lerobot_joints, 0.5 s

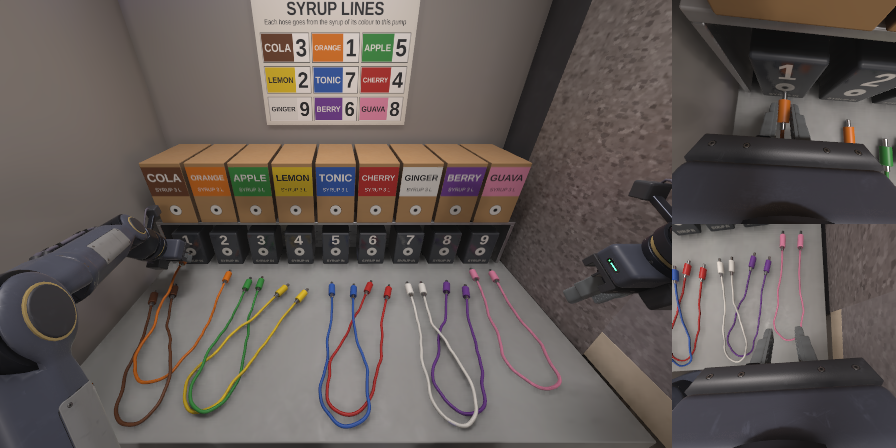R joints -22 -20 -20 87 -26 86 -6, 341 -386 218, 42 0 -91, 0 -100 0, 30. L joints 4 26 -24 72 16 40 -37, 628 433 58, 64 0 -77, -1 -100 0, 17. Torso joints 336. Base. Head 0 31. Camera 62 0 514, 86 0 -52, 0 -100 0
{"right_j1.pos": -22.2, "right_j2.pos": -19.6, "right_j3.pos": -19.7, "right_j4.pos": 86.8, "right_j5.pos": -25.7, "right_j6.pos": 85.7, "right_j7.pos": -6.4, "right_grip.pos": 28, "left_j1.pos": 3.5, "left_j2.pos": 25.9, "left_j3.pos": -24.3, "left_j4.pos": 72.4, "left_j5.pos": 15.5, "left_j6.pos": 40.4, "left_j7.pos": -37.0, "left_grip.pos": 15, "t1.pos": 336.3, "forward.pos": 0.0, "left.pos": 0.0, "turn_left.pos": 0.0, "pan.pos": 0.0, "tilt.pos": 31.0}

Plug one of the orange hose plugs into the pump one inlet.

{"right_j1.pos": -22.2, "right_j2.pos": -19.6, "right_j3.pos": -19.7, "right_j4.pos": 86.8, "right_j5.pos": -25.7, "right_j6.pos": 85.7, "right_j7.pos": -6.4, "right_grip.pos": 28, "left_j1.pos": 3.4, "left_j2.pos": 27.7, "left_j3.pos": -24.5, "left_j4.pos": 70.1, "left_j5.pos": 15.4, "left_j6.pos": 40.9, "left_j7.pos": -35.7, "left_grip.pos": 0, "t1.pos": 336.3, "forward.pos": 0.0, "left.pos": -0.1, "turn_left.pos": 0.0, "pan.pos": 0.0, "tilt.pos": 31.2}
